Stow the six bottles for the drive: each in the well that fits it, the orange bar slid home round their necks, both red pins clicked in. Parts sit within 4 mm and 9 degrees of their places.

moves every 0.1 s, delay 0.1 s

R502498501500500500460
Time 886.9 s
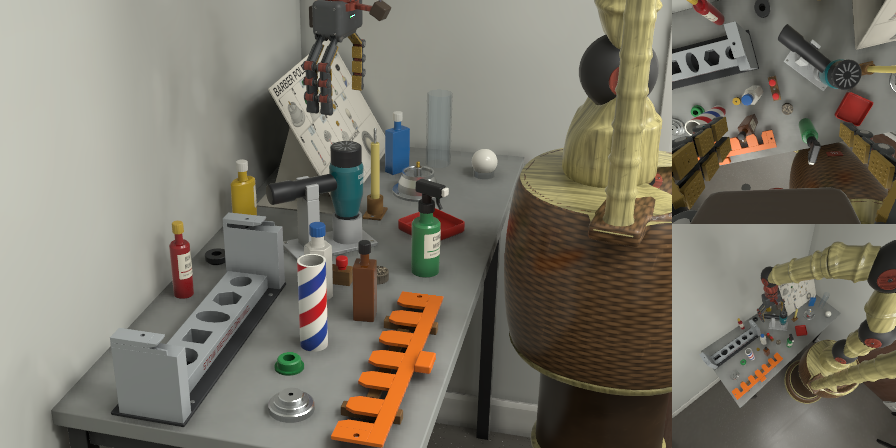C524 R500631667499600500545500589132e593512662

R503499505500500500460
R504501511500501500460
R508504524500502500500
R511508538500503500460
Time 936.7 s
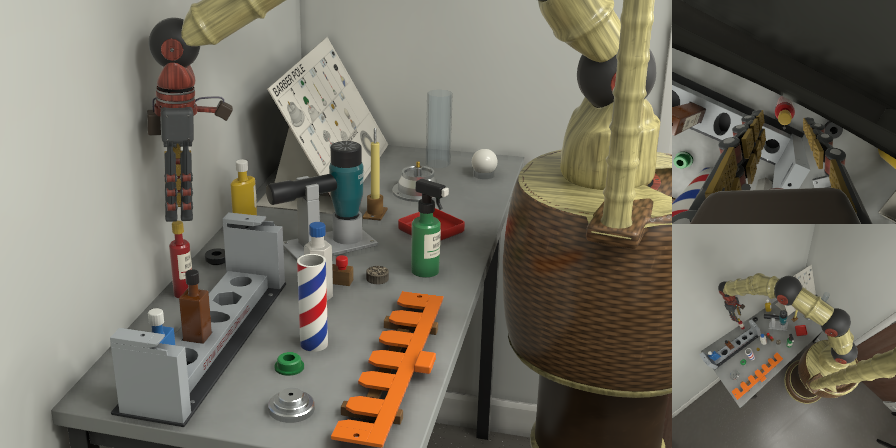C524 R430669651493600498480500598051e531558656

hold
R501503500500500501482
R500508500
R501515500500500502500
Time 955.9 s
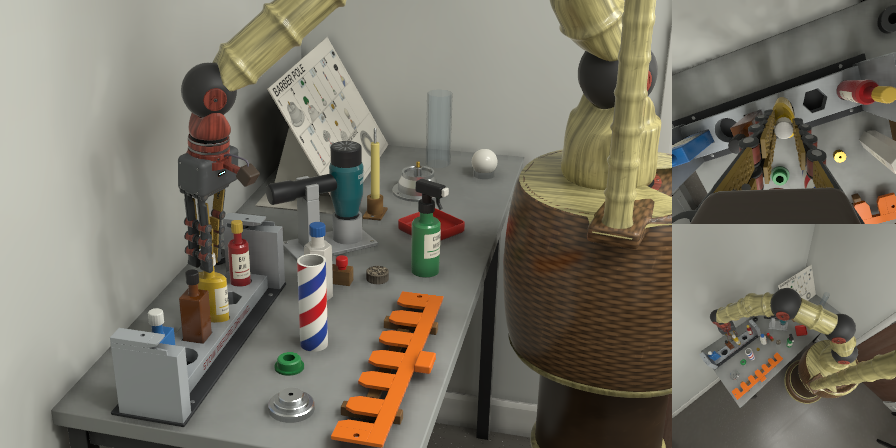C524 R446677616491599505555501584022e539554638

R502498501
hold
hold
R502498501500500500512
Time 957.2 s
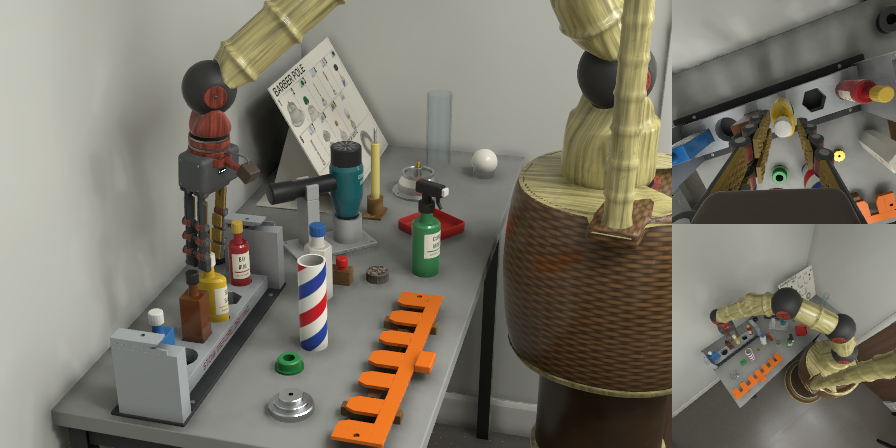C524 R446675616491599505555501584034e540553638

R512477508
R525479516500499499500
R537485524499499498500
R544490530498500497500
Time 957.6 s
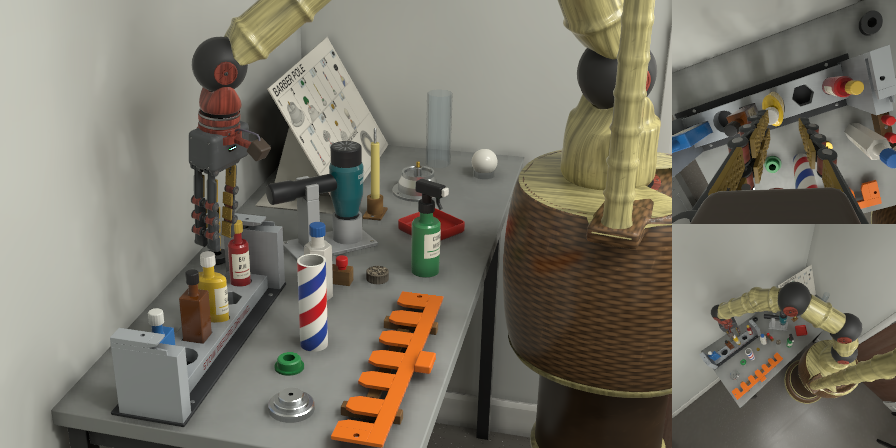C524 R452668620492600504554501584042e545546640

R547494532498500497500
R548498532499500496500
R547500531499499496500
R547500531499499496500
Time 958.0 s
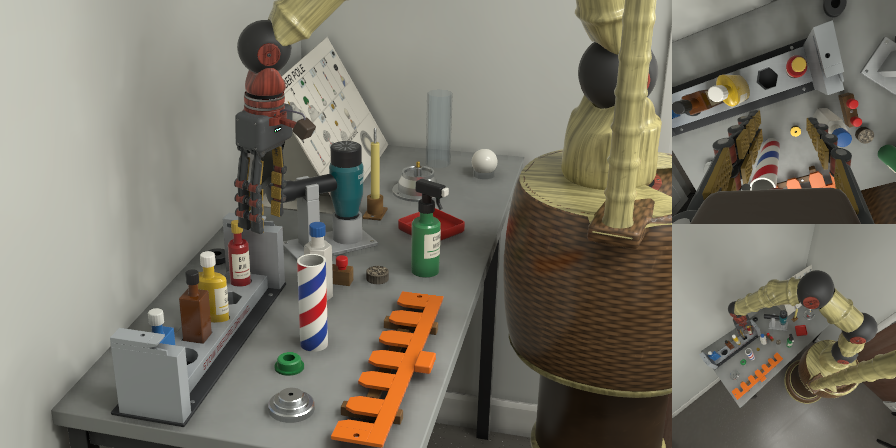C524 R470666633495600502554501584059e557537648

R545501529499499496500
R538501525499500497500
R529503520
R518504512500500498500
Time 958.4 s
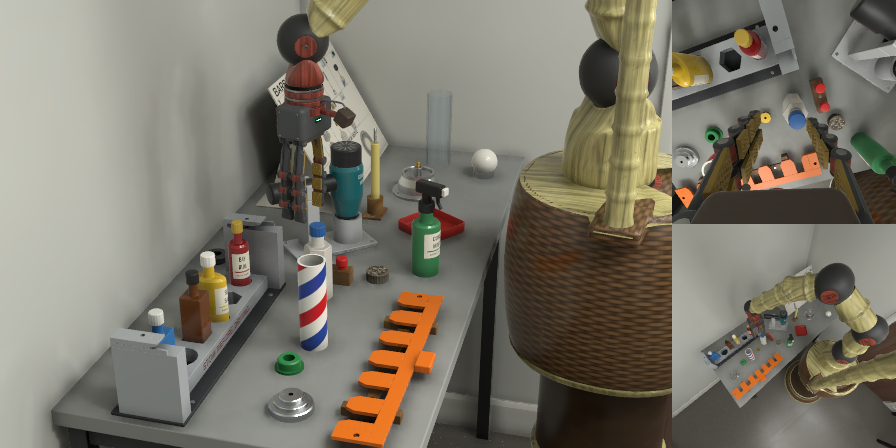C524 R487667643498600500553501585059e566531654

R510504506
R504503502
hold
hold
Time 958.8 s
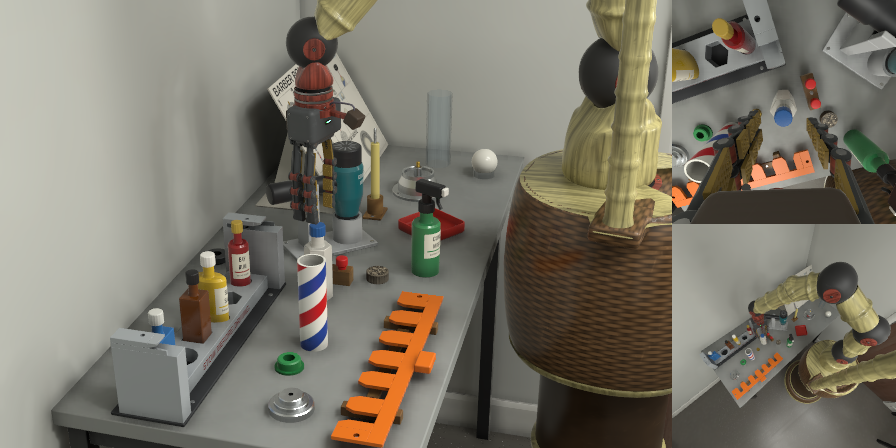C524 R490669646500600500553500585059e568530655

hold
R501503500500500500482
R500509500
R500516500500500501500
R500519500
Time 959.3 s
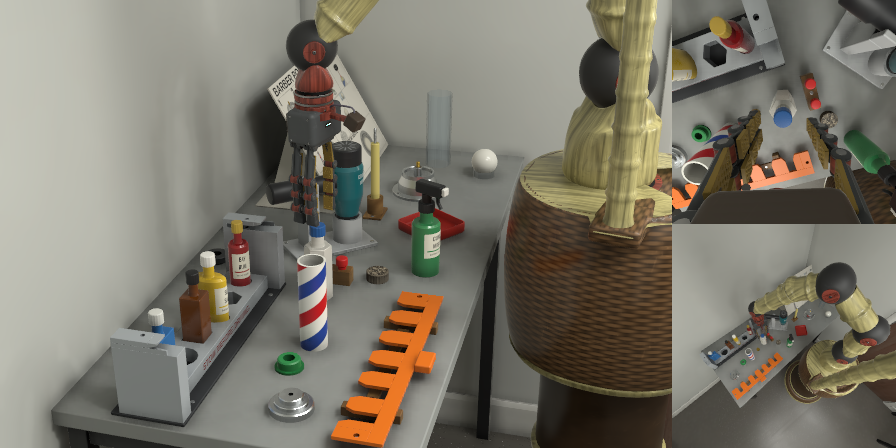C524 R490671646500600500553500585059e567531655

R501515500
R501509500
R501503501
hold
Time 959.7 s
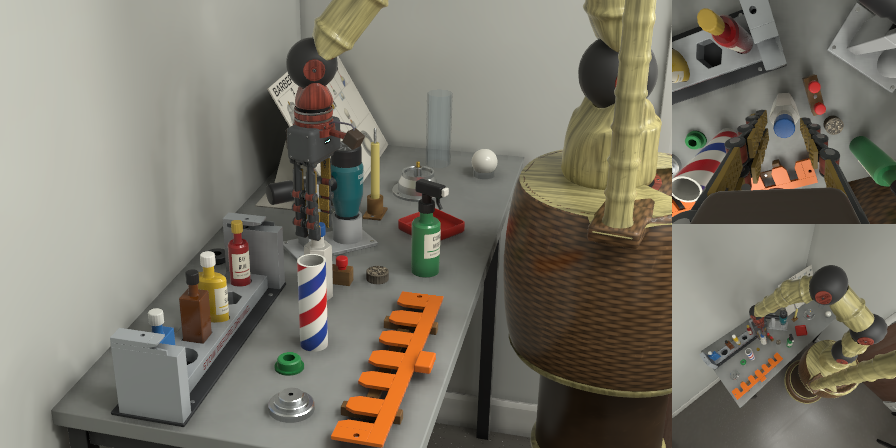C524 R489678646500600500553500585041e563534654

hold
R501498500500501500460
hold
hold
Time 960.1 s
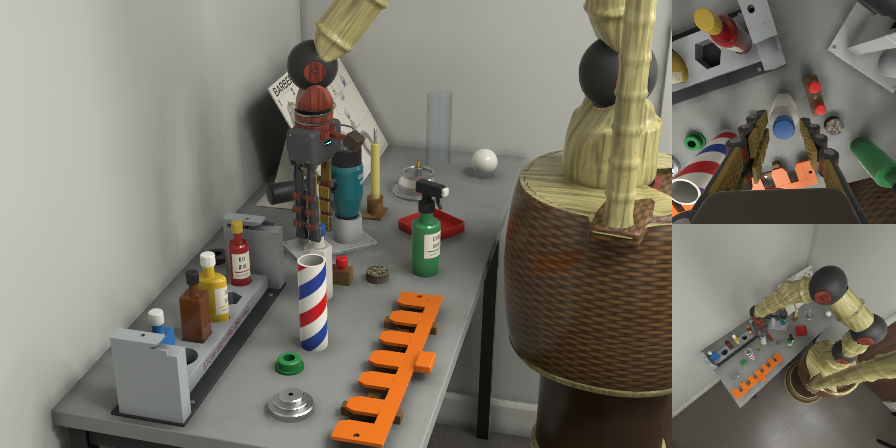C524 R489678646499600500553500585041e563534654

hold
hold
hold
hold
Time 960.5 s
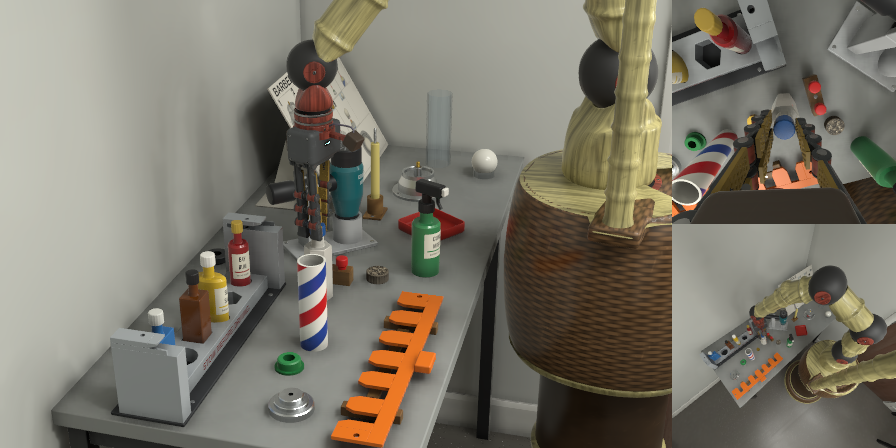C524 R489678646500600500554500584027e563534654

hold
hold
hold
hold
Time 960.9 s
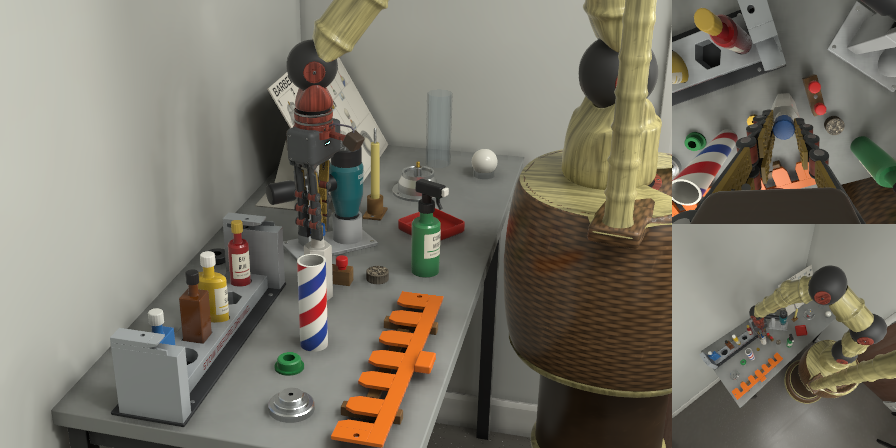C524 R489678646499600500554500584026e563534654

hold
R502491500
R500482500
R494466498500499501500
R487456496500497500500
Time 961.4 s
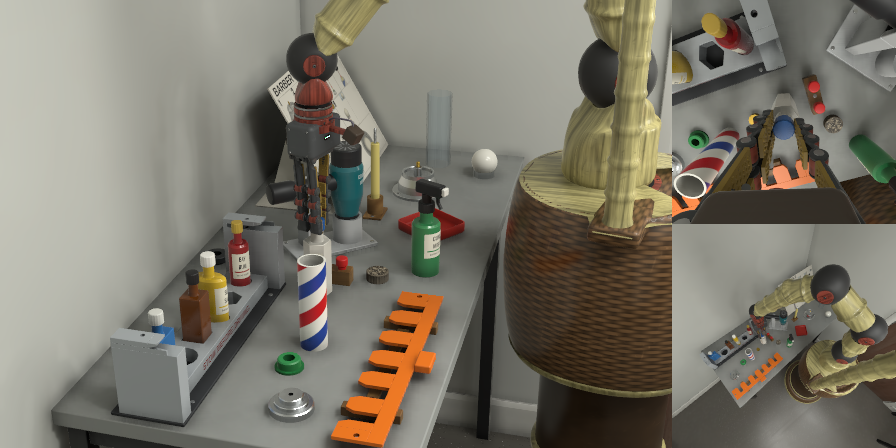C524 R489674646499600500554500584026e565533654

R477448492500496500500
R472449490500495499500
R468450489500494500500
R467452489500493500500
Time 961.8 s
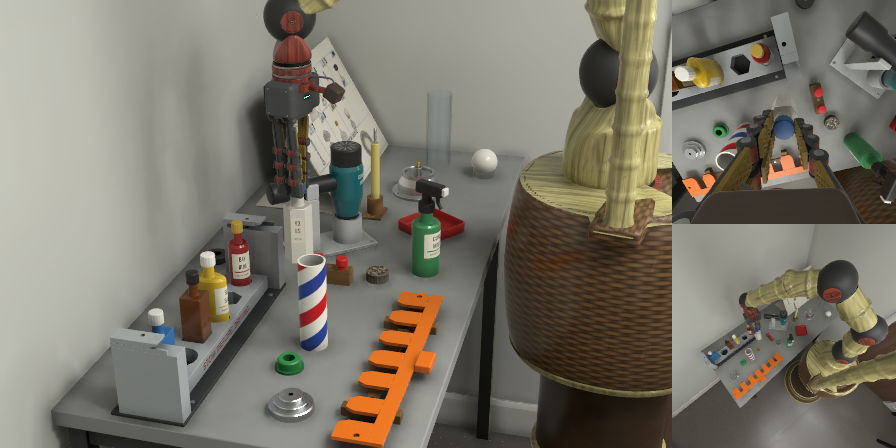C524 R480655642500600500549500587026e567529654

R467453488499492501500
R466456488499492501500
R467465488500492501500
R468476489500493500500
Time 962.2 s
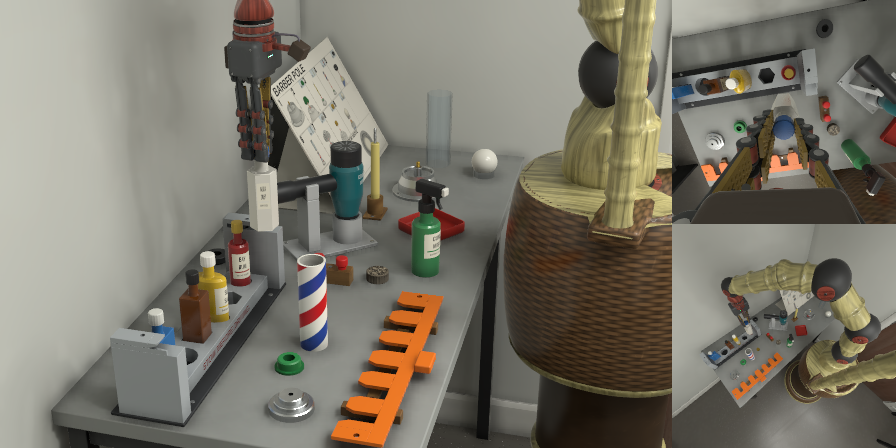C524 R466637637499600499539501592026e564528653

R472494489500494500500
R476510491500495501500
R482529494500496501500
R487540496
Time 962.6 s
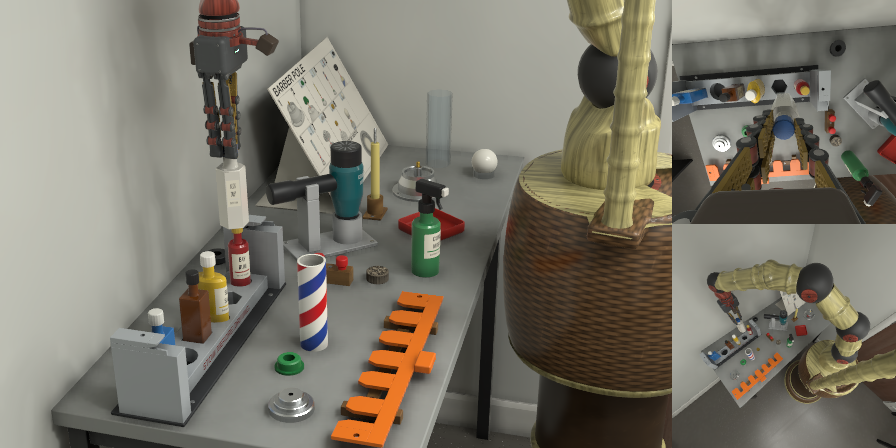C524 R454637633500600500531500595026e554533650

R492549497499499501500
R496553498
R500548500
R502540501
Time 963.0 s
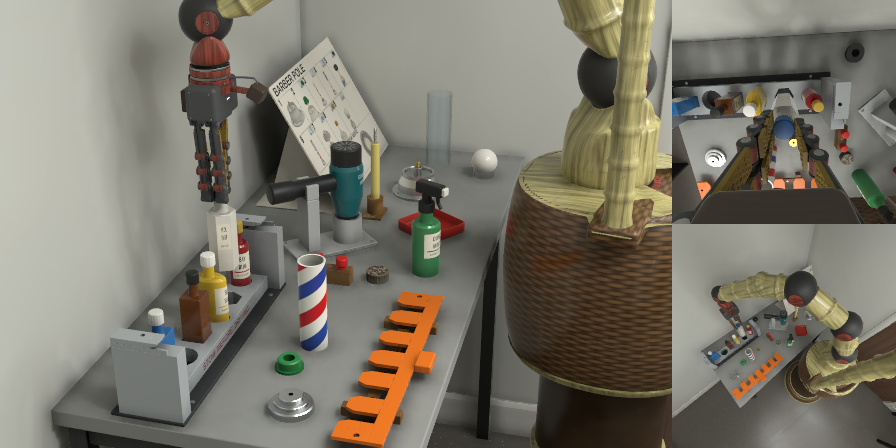C524 R450657632500600499530501595026e546542648

R502527501500500501500
R503516501
R502506501
hold
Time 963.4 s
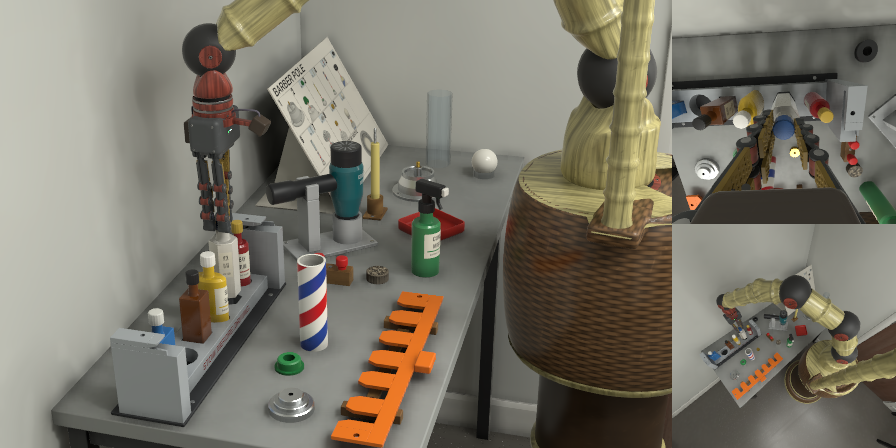C524 R450668632499600499530501595026e542547648

hold
hold
R502499500
R502500500
R502502500
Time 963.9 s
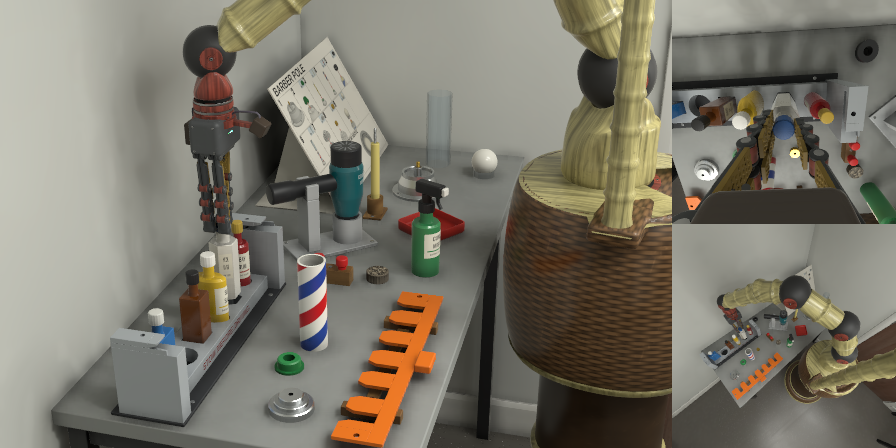C524 R450668632499600499530501595026e542547648

R501503501
R501504501
R501503501
R502503500
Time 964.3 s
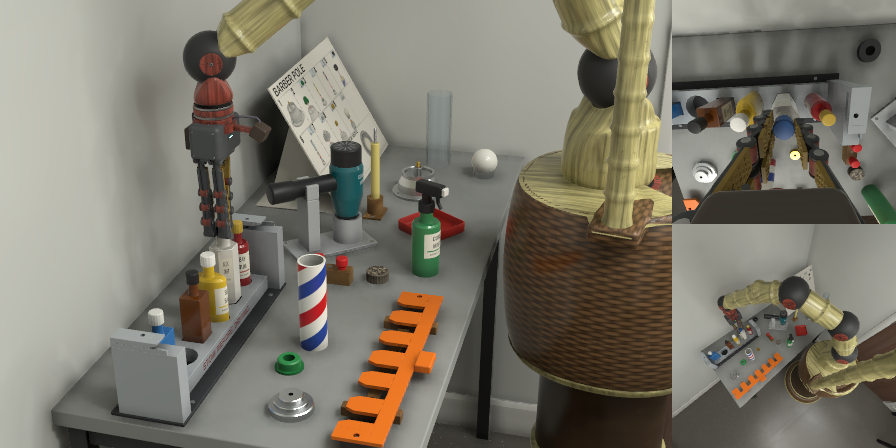C524 R450671632499600499530501595026e541548648

R502504500
R502505500
R501504501
R501504501
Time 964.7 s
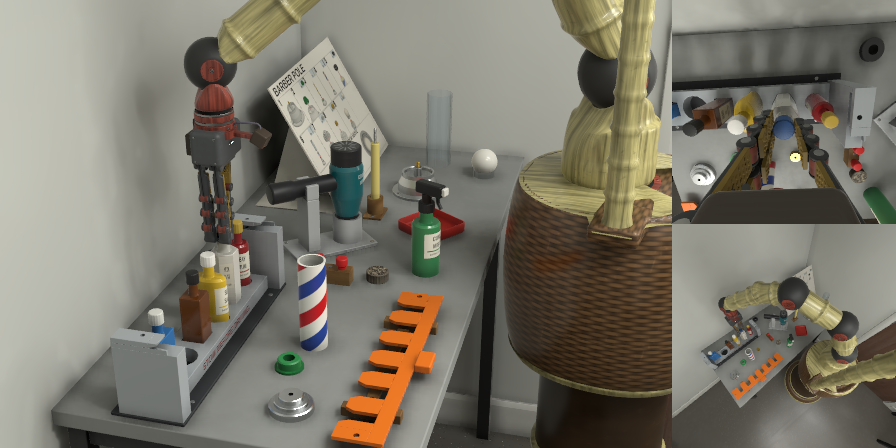C524 R450673632499600499530501595026e540549647

R502504501
R502504500
R502503500
R502504500
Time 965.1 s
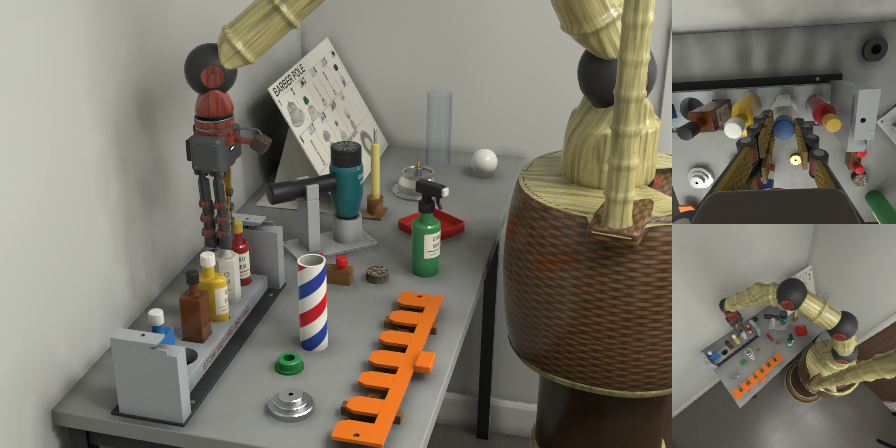C524 R450675632499600499530501595026e539550647

R502504500
R501503501
hold
hold
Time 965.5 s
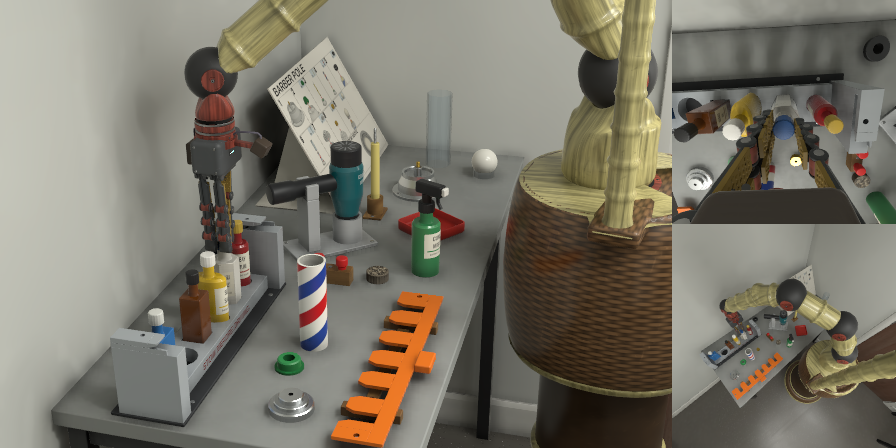C524 R450677632499600499530501595026e539551647

R501498500
hold
hold
hold
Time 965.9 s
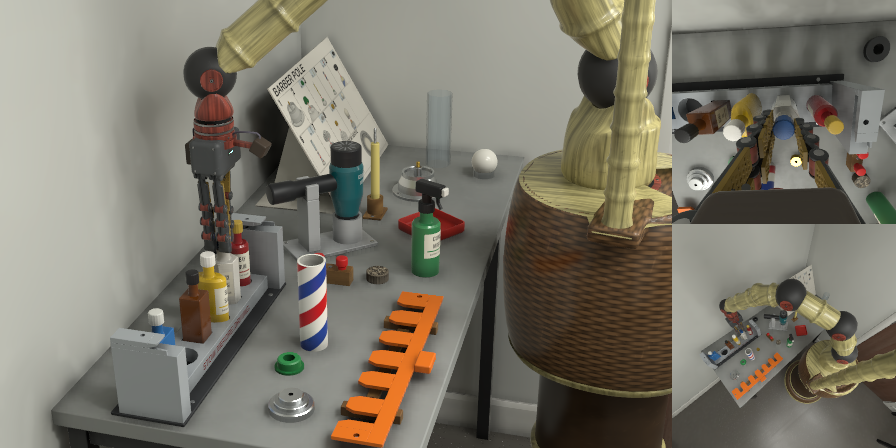C524 R450677632499600500530501595026e539551647

hold
hold
R502499501500500500512
hold
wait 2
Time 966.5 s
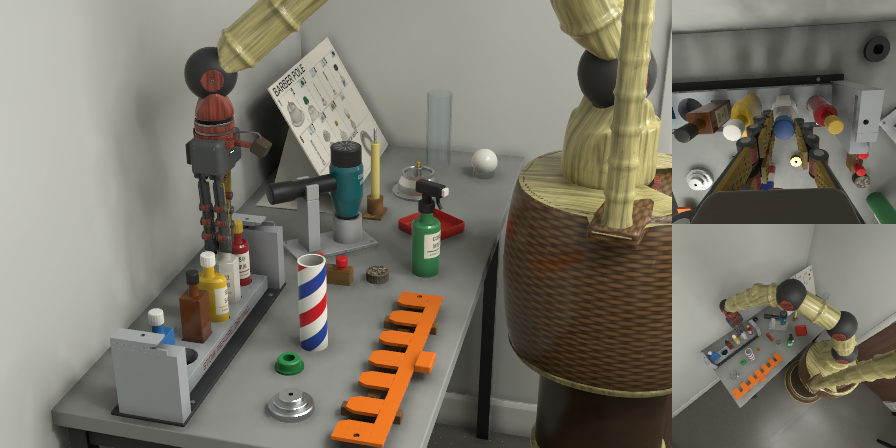C524 R450677632499600499530501595026e539551647

hold
hold
R502493500
R502486500
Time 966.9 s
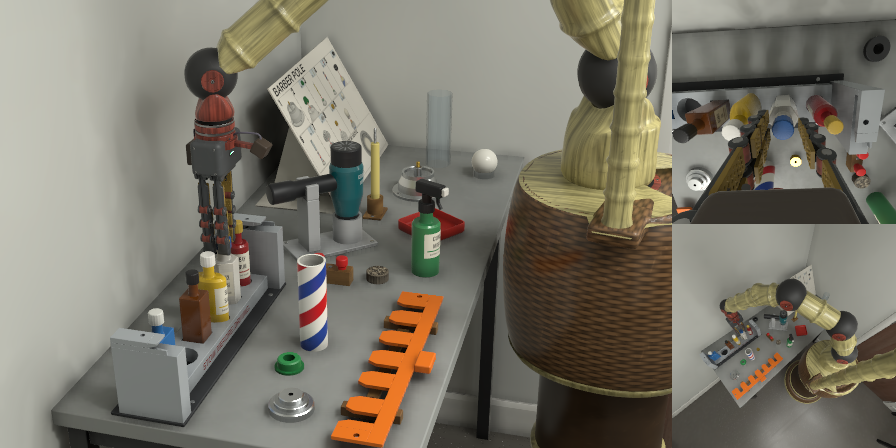C524 R450677632499600500530501595038e539551647

R504479502500500500513
R510476504
R523477510500502500500
R538479516500504500500
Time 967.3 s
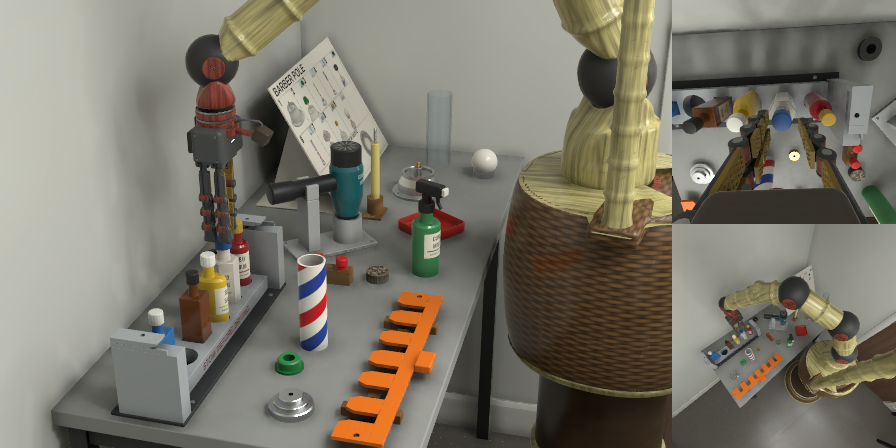C524 R452671632499600500530501595038e542547648

R551483521500506500500
R556485523500507499500
R557488523500508499500
R556491523500508499500
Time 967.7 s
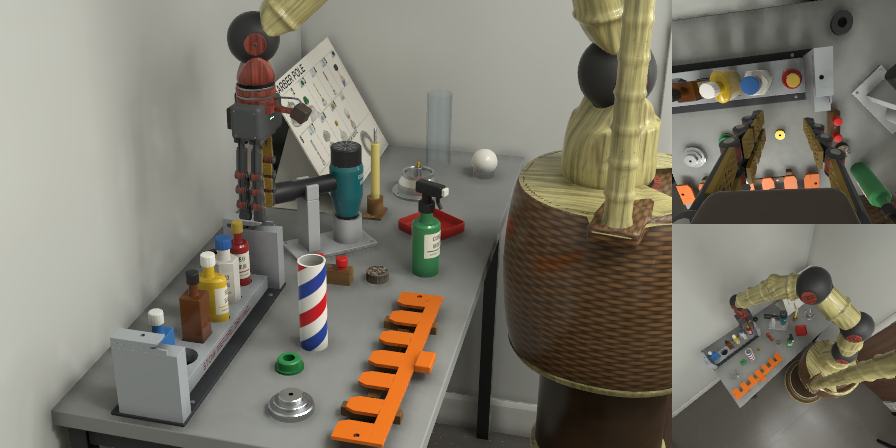C524 R469664640499600499537501593051e556535652

R557493523501509499500
R558492524501509499500
R558492524501509499500
R558493524500509498500
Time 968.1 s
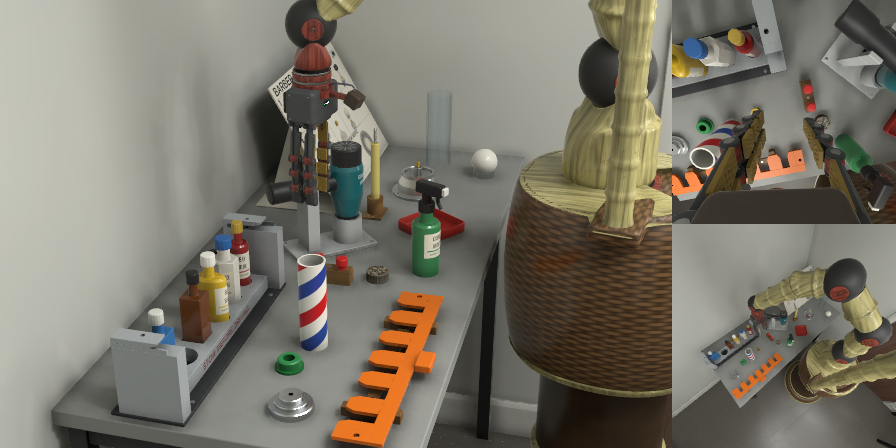C524 R491662649498600500547501588051e574526657

R557494524500509498500
R557494524500509499500
R557494524501509499500
R557495523501508498500
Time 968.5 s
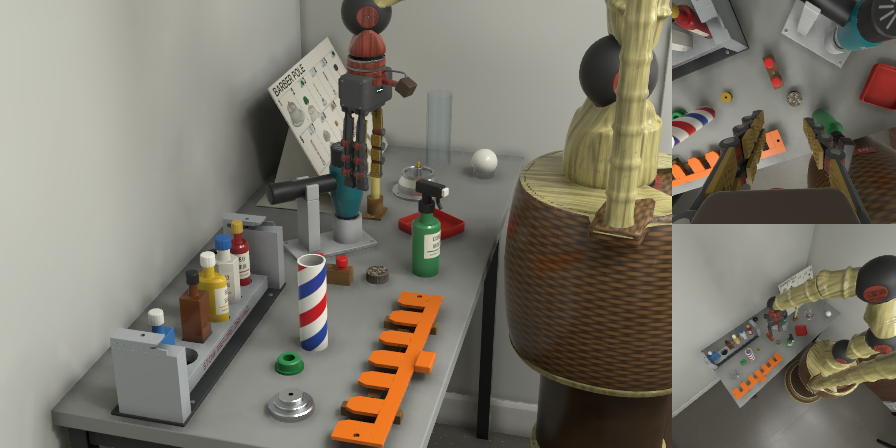C524 R514659658499600499558501582051e593520660

R552496521500506498500
R543497518500505499500
R531499514
R518502508501502499500
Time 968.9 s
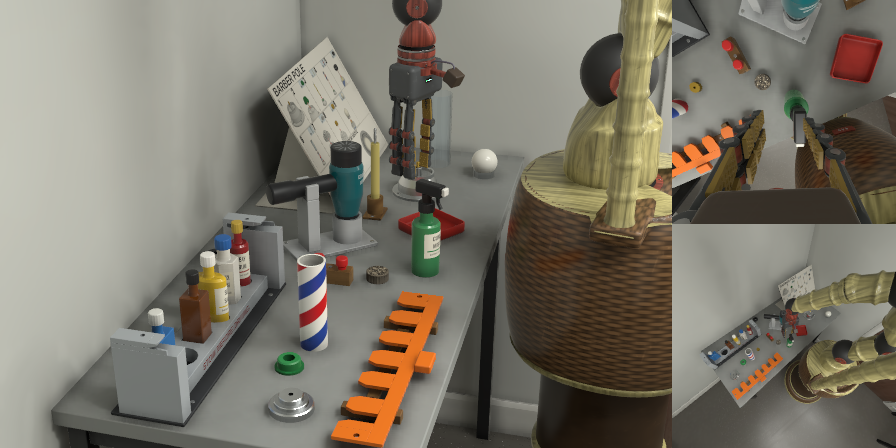C524 R534658667499600499565501576051e610517661

R509503504
hold
hold
hold
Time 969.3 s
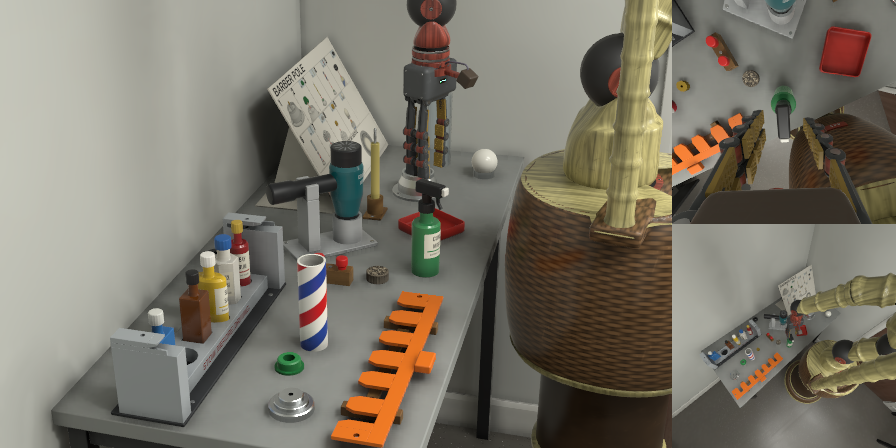C524 R539660669500600500567500575051e613517661

R501504501500499500482
R499511501
R499520501500499500500
R499524500
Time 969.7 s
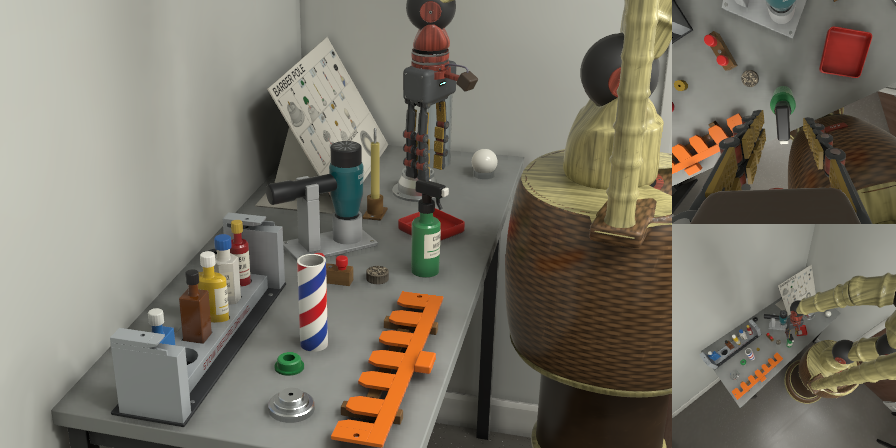C524 R539661669500600500566500575051e611518661

R501521500500499501500
R502512500
R502504501
hold
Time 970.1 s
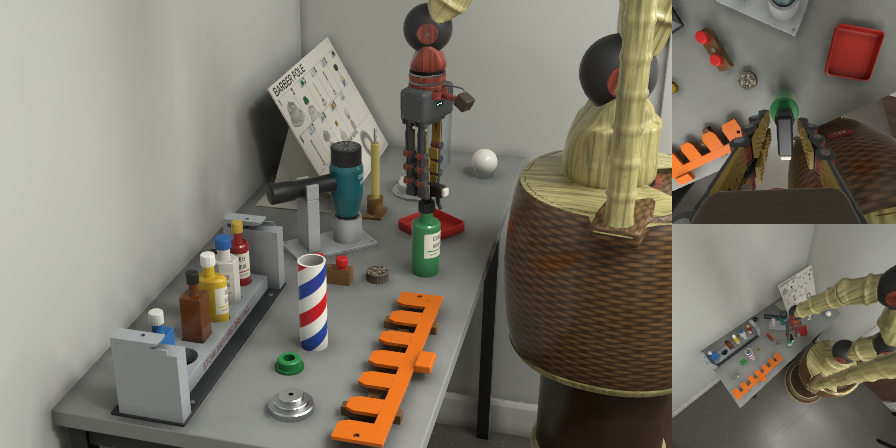C524 R538670669500600500565500576033e604520662

hold
R501499500500500500467
hold
hold
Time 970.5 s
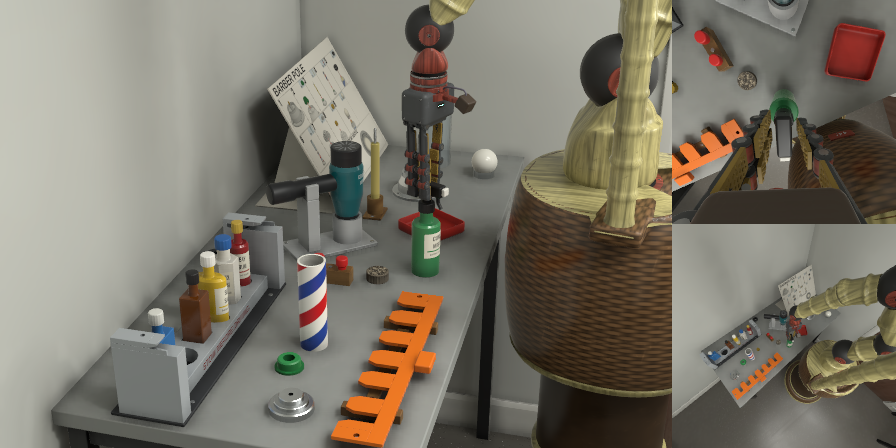C524 R538671669500600500565500576033e604520662

hold
hold
hold
hold
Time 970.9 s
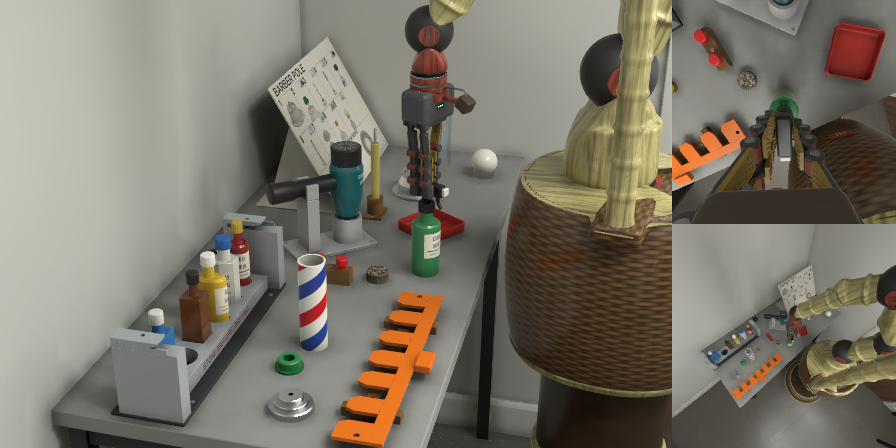C524 R538671669500600500565500576020e603520662

hold
hold
hold
R501491500
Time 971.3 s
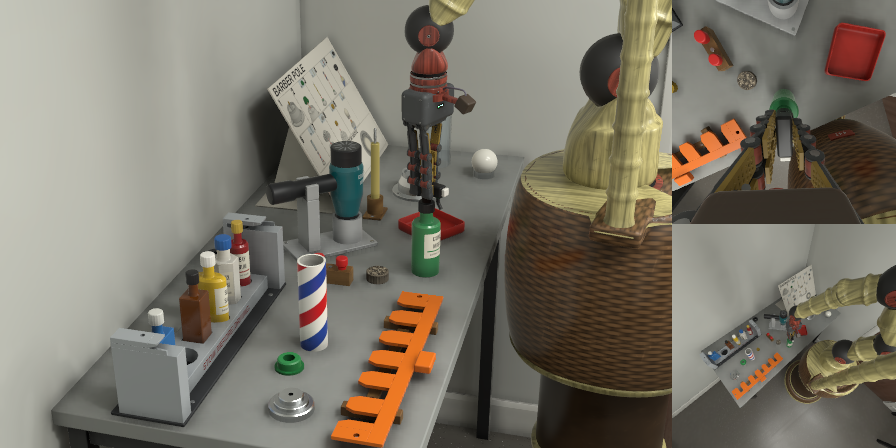C524 R538671669500600500565500576019e603520662

R500482500
R496469497
R491461492500499500500
R481457484
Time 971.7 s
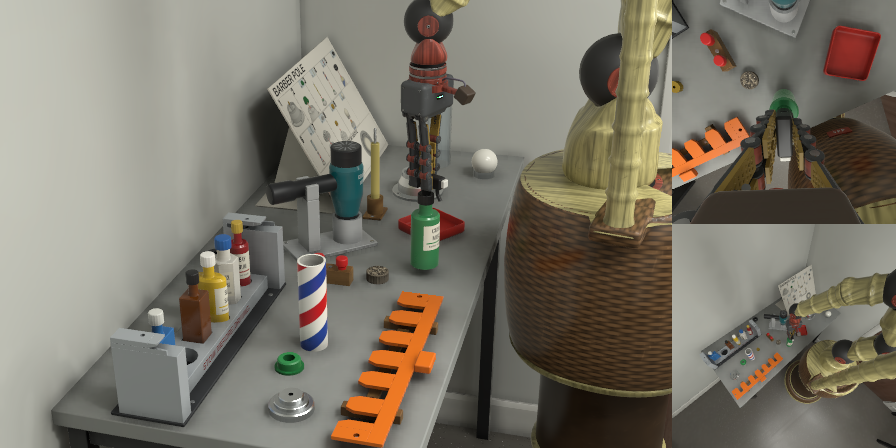C524 R538665668500600500565500576019e608519662

R473458478500498500500
R466463472499497500500
R462467469499496501500
R460470467499495501500
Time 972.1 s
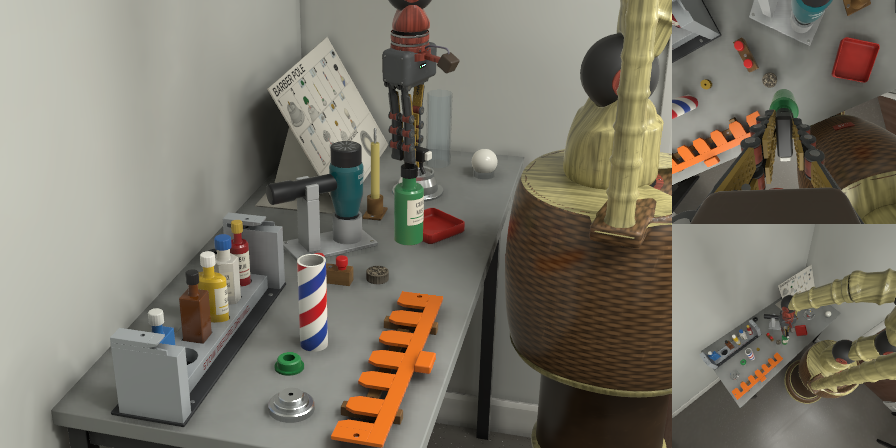C524 R528649660500600501563499578019e610516661

R459472466499495501500
R458475465499495501500
R457477465499494501500
R457479464500494501500
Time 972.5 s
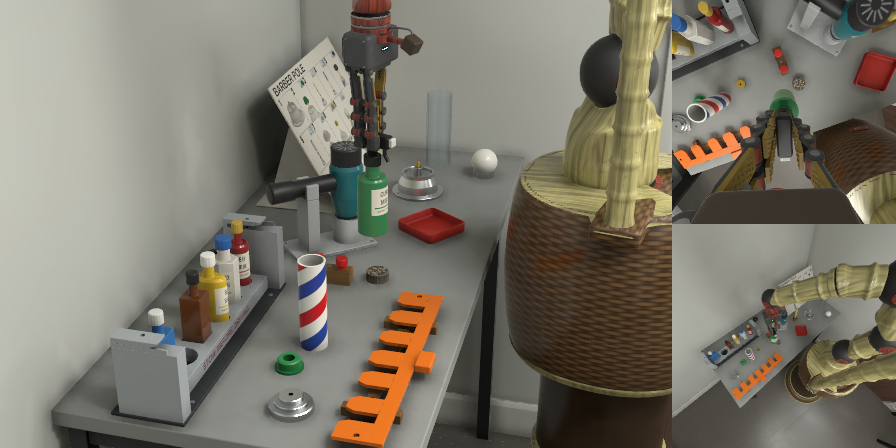C524 R511639647500600500558500582019e600516658

R456480464499494501500
R457482464499494501500
R456482464499493501500
R457483464500493501500
